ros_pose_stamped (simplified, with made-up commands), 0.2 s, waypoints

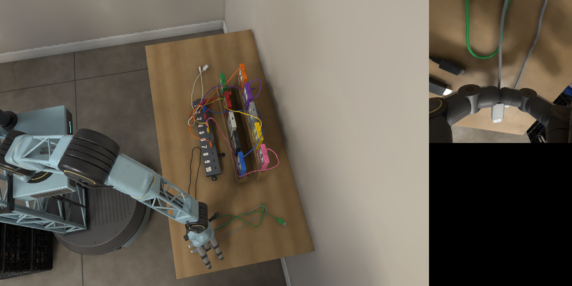R 613 -389 32, -4 -22 -98, 40 -90 18, 0, tips 0 -13 158, 30 109 170, 0 7 160, -30 108 169. Base. Camera 659 -485 1420, 7 34 -94, 98 -20 0
pose: {position: {x: 0.6135, y: -0.3893, z: 0.0319}, orientation: {x: 0.973, y: 0.202, z: -0.043, w: 0.102}}
gripper: {position: 0.0000}
thumb: {thumb_x: 0.0000, thumb_y: -0.0132, thumb_z: 0.1580}
index: {index_x: 0.0303, index_y: 0.1087, index_z: 0.1699}
middle: {middle_x: 0.0000, middle_y: 0.0069, middle_z: 0.1603}
ring: {ring_x: -0.0303, ring_y: 0.1083, ring_z: 0.1694}
base: {forward: 0.0000, left: 0.0000, turn_left: 0.000}

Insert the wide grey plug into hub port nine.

pose: {position: {x: 0.6136, y: -0.3822, z: 0.0323}, orientation: {x: 0.973, y: 0.202, z: -0.043, w: 0.102}}
thumb: {thumb_x: 0.0000, thumb_y: -0.0109, thumb_z: 0.1560}
index: {index_x: 0.0303, index_y: 0.1137, index_z: 0.1665}
middle: {middle_x: 0.0000, middle_y: 0.0031, middle_z: 0.1580}
ring: {ring_x: -0.0303, ring_y: 0.1054, ring_z: 0.1707}
base: {forward: -0.0001, left: 0.0000, turn_left: 0.000}
